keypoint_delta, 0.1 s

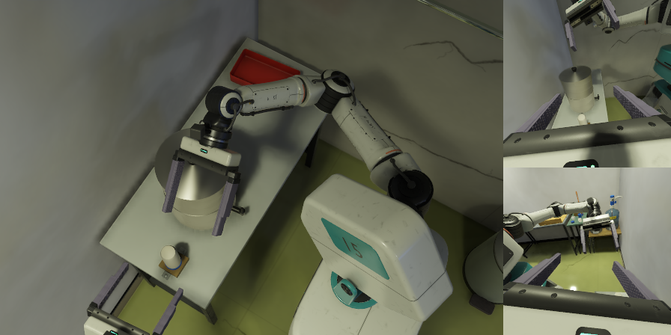R -137 1195 370, -28 51 -82, -82 32 47, 128. L -235 1297 252, 39 37 84, 91 0 -42, 128. Base. Camera 1696, -1 93 38, 100 1 0

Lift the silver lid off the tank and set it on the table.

R488509478511514508524533517 L500500500
